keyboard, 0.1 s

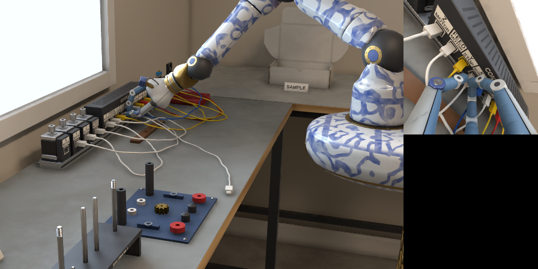R -201 469 1676, -80 57 20, -1 -34 94, 5, tips 0 -14 146, 1 1 140, -11 10 146. Base. Camera 527, 1 31 95, 100 -2 0

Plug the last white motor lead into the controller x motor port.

> d4 s1 x5
